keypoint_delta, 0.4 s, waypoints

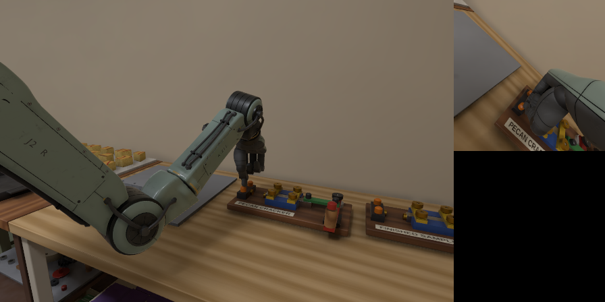R 57 287 766, 0 100 0, 28 -1 96, 0, tips 27 53 96, 23 56 148, 8 52 90, -14 48 80. Base. Camera 362, 0 24 97, 100 0 0

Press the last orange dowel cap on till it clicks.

R499515500500500498500500498t500500500i499501501m500500500r500500500 B500500500
